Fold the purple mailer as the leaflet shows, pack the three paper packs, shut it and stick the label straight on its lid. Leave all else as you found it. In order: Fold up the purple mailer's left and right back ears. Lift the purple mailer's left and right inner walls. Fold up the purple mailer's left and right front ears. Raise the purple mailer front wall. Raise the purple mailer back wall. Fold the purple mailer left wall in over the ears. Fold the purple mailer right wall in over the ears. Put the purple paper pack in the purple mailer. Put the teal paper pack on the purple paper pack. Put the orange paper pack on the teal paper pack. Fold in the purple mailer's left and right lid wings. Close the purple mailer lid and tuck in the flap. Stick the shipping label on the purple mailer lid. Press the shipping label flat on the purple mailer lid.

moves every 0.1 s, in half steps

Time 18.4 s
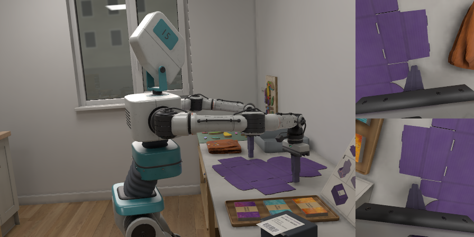C510 R618640595500600499473501596000e563562545 L590640695499600500473500596000e517562708

hold
R492506498 L499506496
R486510497500502500500 L496510491500502500500
R488510499 L496510491
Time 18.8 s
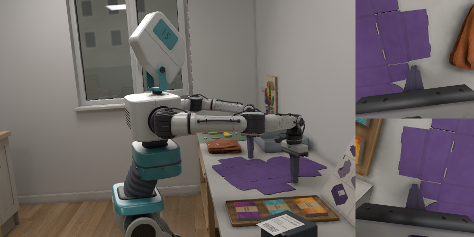C510 R617641595500600499473501596000e563563544 L589641694499600500474500596000e517562709

R495508505 L500508492
R498506510 L502506490
R497502512 L503502488
R497502514 L503502486
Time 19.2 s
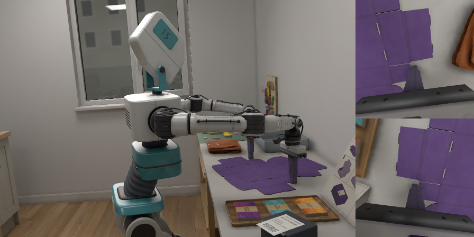C510 R615642597500600499474501597000e563563545 L589642692499600500474500597000e517563708

R498500510 L503500488
R498496510 L503496488
R498488510 L503490488
R495478511 L503478488
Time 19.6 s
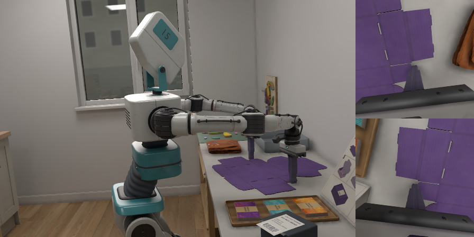C510 R615642597500600498474502597000e563563545 L590642692499600501474498597000e518562708

R495470513e500482500 L503470486
R496468517e501478504 L504468483
R495470519 L503470480
R495476521 L503476478
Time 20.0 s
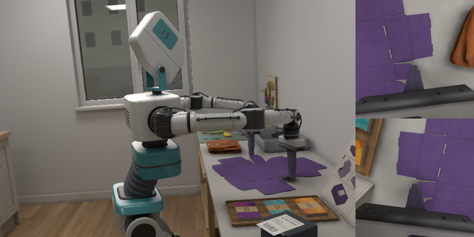C510 R615635598501600498474502597000e563559546 L590635691499600502474498596000e518559707

R493478519 L505478481
R499494498 L500494500e497492505
R505514479 L495514521e490500516
R508540475 L494540525e488514514
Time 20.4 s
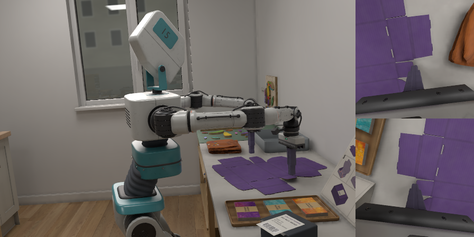C510 R615634598500600499474501597000e563558544 L590634691500600500474499597000e518558708

R503556486 L495556513500500500500
R499542504 L501542496
R496516517502500500500 L504514483
R495484519504500501500 L507484479497500497500
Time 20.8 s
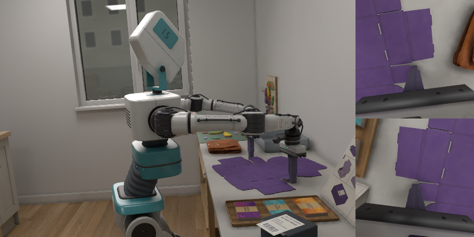C510 R615642597500600499474501597000e563562545 L589642692499600501474499597000e518562708

R494466523510500502500 L508466477490500498500
R492462533517500504500 L508462467481500495500
R487468542525500506500 L511468457475500492500
R484472554529500507500 L514472446471502493500
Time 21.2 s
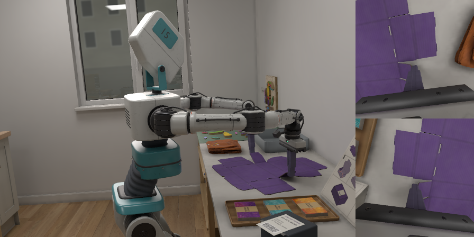C510 R614635600498600507474493596000e563560542 L591635688502600492474508596000e516560710

R482478563529498507500 L516478436471502493500
R486486556519498505500 L516486444481500495500
R488484548510500502500 L514484452
R486496546 L512494453496500499500
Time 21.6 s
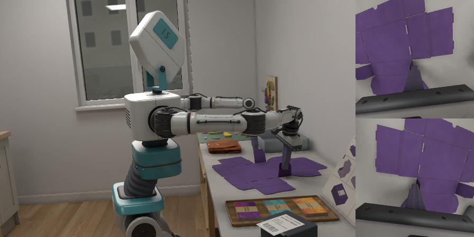C510 R611630613494597524474475593000e563562543 L594630675506597476475525594000e517561709

R489508545 L513508456e512500478
R490518541 L512520460e512504476
R491524537 L511524464
R491530529 L507528473
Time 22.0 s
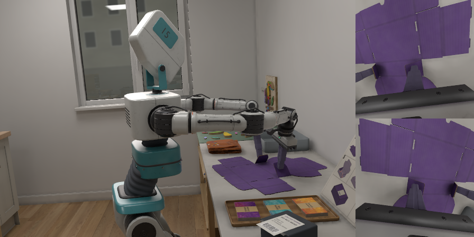C510 R608634622493597524475475593000e563563550 L596634666506597475475525594000e520562703

R495530521 L505530479
R497528514 L503528486
R498522508 L502524490
R499512504 L501512496
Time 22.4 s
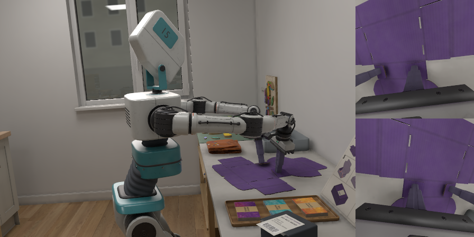C510 R607639626493597524475475593000e563566553 L597639663506597475475526593000e522565701

L500504500
R500502500
R500496500 L500496502
R502470492e503478488 L498470508
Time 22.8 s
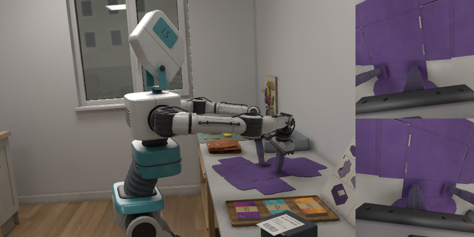C510 R607640626494597524475475593000e562566553 L597640663506597475475526593000e521566701

R504440483 L496440517e493466519
R509414471496500499500 L493414529506500501500
R506410458490500498500 L486410540512500503500
R492442434486500497500 L460442552514500503500
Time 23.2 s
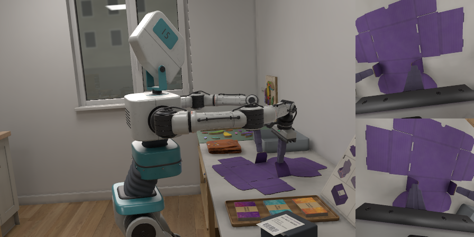C510 R609623620495598521474478594000e563557549 L596623669506598480475521594000e520556704

R478478416486500498500 L437478560514500503500
R470498408486500498500 L427498566511500505500e448486567
R470504406486500497500 L427504566511500505500e447488561
R475514405488500497500 L429514567511500505500e447496555
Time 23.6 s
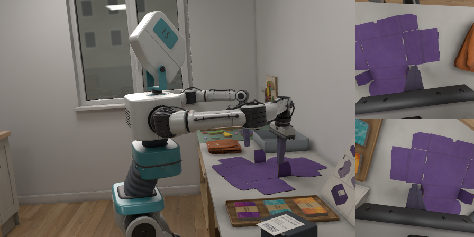C510 R603621600498599511474489596000e561553532 L581621683504599489475512596000e509553719

R480524406490500499500 L433524568511500505500e446498548
R484532409490500499500e477502436 L439532569509500504500
R483536411490500499500 L441534570509500504500
R485536412490500498500 L441536570509500504500
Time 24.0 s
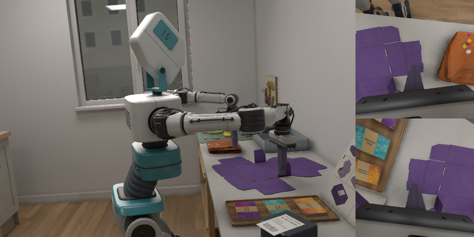C510 R599627580499600504474496597000e556554517 L567627698501600496474504597000e497554729

R486534416492500498500 L446534565507500504500
R491520448494500500500 L467522539
L489508512502500500500
R500502500
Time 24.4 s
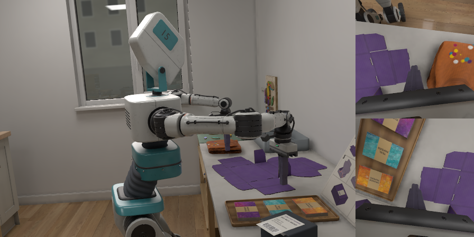C510 R597632569500600500474501597000e552556509 L559632707500600500474500597000e490556734

R500502500500500500500 L500500500
hold
R500506502 L500506500
R499536504 L502536499
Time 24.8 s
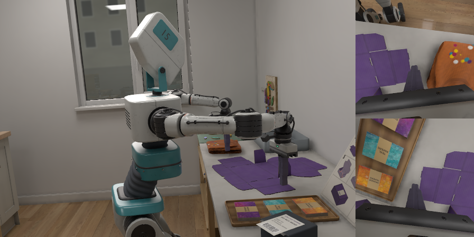C510 R597632569500600500474501597000e552556509 L559632707500600500474500597000e490556733

R499564504 L503564497
R499554506 L503554495
R498524508 L504526493
R498506510 L503506488
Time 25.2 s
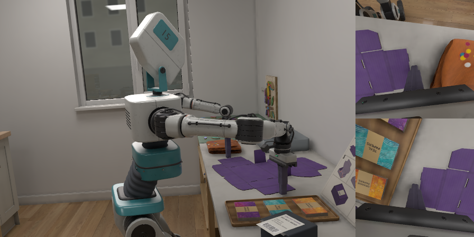C510 R596642570500600499474501597000e553561511 L560642706500600500474500597000e492560733

R498502514 L503502486
R496502516 L503502486
R497500514 L503500488
R498494510 L502494490
